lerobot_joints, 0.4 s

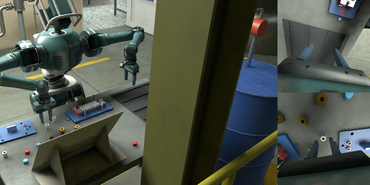R joints 108 64 -125 134 -98 71 -110, 318 -242 61, 0 0 -100, -1 -100 0, 36. L joints 114 73 -108 124 -81 90 -40, 359 301 167, -1 0 -100, -100 0 1, 68. Torso joints 411. Base. Camera 1640 -743 1041, -65 57 -50, 63 77 6
{"right_j1.pos": 107.8, "right_j2.pos": 63.8, "right_j3.pos": -124.7, "right_j4.pos": 134.1, "right_j5.pos": -97.6, "right_j6.pos": 71.2, "right_j7.pos": -110.4, "right_grip.pos": 33, "left_j1.pos": 113.9, "left_j2.pos": 72.6, "left_j3.pos": -108.0, "left_j4.pos": 124.0, "left_j5.pos": -81.3, "left_j6.pos": 90.4, "left_j7.pos": -39.7, "left_grip.pos": 61, "t1.pos": 410.7, "forward.pos": 0.0, "left.pos": 0.0, "turn_left.pos": 0.0}

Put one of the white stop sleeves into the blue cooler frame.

{"right_j1.pos": 100.9, "right_j2.pos": 63.2, "right_j3.pos": -123.6, "right_j4.pos": 133.0, "right_j5.pos": -103.8, "right_j6.pos": 69.1, "right_j7.pos": -109.0, "right_grip.pos": 33, "left_j1.pos": 113.9, "left_j2.pos": 72.6, "left_j3.pos": -108.0, "left_j4.pos": 124.0, "left_j5.pos": -81.3, "left_j6.pos": 90.4, "left_j7.pos": -39.7, "left_grip.pos": 61, "t1.pos": 410.8, "forward.pos": -0.2, "left.pos": 0.0, "turn_left.pos": 0.0}
